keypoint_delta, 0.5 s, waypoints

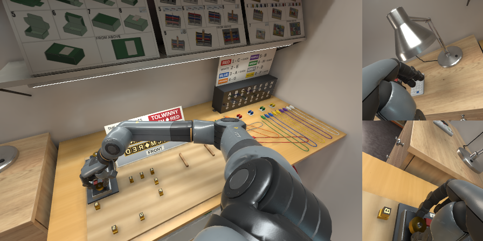R -300 556 339, 0 100 0, -100 0 -9, 10, tips 16 28 123, 25 65 124, 6 45 64, -14 43 56. L -534 191 79, 0 100 0, 78 0 -63, 96, tips 17 13 122, 29 -106 123, 6 -107 125, -18 -107 121. Base. Head -51 38. Camera 1493, 0 61 79, 100 0 0

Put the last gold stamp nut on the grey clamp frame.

R498500498490501493512501510t506516496i499487495m500500500r500500500 L499501500 E501500
